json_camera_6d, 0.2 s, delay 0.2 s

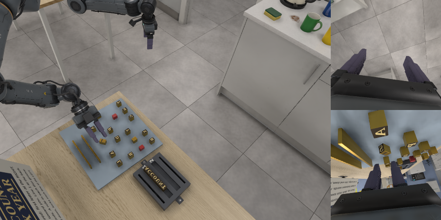R -263 109 972, 48 84 26, 73 -55 40, 28. L -96 -384 1339, -7 59 80, -23 -80 56, 94. Base. Camera 932, 7 -59 -80
{"right": {"position": [-0.263, 0.109, 0.972], "rotation": [-0.480, 0.002, 0.877, 0.734, -0.546, 0.403], "gripper": 0.028}, "left": {"position": [-0.096, -0.384, 1.339], "rotation": [-0.971, 0.141, -0.191, -0.226, -0.795, 0.563], "gripper": 0.094}, "base": [0.000, 0.000, 0.000]}

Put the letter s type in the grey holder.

{"right": {"position": [-0.264, 0.107, 0.973], "rotation": [-0.603, 0.152, 0.783, 0.515, -0.675, 0.528], "gripper": 0.028}, "left": {"position": [-0.097, -0.384, 1.340], "rotation": [-0.971, 0.140, -0.191, -0.226, -0.795, 0.563], "gripper": 0.094}, "base": [0.000, 0.000, 0.000]}
